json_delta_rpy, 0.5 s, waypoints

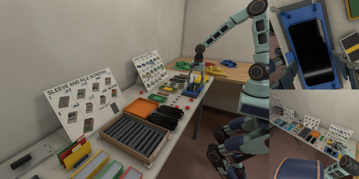R 410 -30 876, 1 0 -100, 100 1 1, 81. Base. Camera 159 1088 1360, 55 -71 -44, -80 -59 -5

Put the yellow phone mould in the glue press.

{"arm": {"position": {"x": -6.4, "y": -155.3, "z": 7.8}, "rotation": {"roll": 0.0, "pitch": 0.0, "yaw": -0.8}, "grip": 0.88}, "base": {"forward": -0.1, "left": 0.1, "turn_left": 0.0}}
